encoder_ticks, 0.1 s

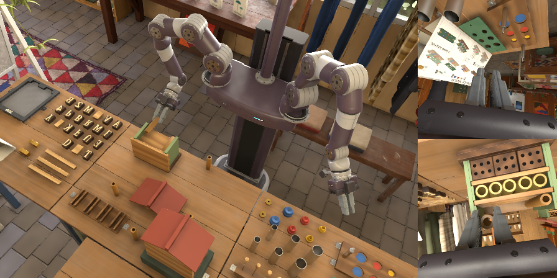R joints 84 47 47 110 -74 -65 -27, 273 -376 149, 87 2 -49, -3 100 0, 23. L joints 49 7 47 111 0 -35 0, 347 524 282, 50 58 -64, -76 65 1, 14. Torso joints 835. Base. Camera 1073 272 1352, -55 -25 -80, -49 87 6
3009,2582,2586,3298,1212,1310,1743,23,2610,2130,2585,3312,2051,1646,2042,14,835,0,0,2048

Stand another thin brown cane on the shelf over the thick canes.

2997,2593,2586,3286,1221,1305,1746,14,2609,2130,2585,3312,2051,1646,2042,14,835,0,0,2048
